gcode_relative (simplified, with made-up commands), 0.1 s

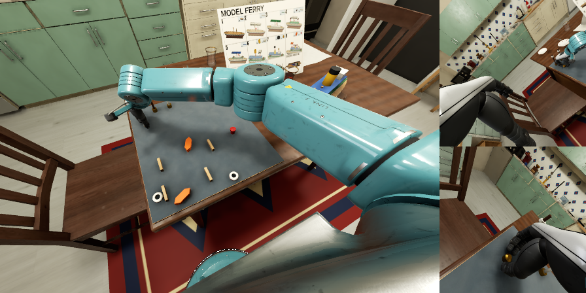R 685 42 30, 0 0 -100, 98 22 0, 25, tips 15 27 124, 24 67 125, 7 67 126. L 417 380 400, 0 0 -100, -100 0 0, 96, tips 15 12 123, 21 -106 124, 4 -106 125. Base. Head -26 54. Camera 202 -31 439, 52 -25 -81, -43 -90 0

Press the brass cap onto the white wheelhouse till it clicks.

T1 G91 G1 X0.3 Y0.6 Z-0.5 A0.0 B0.0 C0.0 S17.8
T1 M100 (thumb) 0.1 1.1 0.0
T1 M100 (index) 0.0 -1.6 0.0
T1 M100 (middle) 0.0 -3.3 0.1
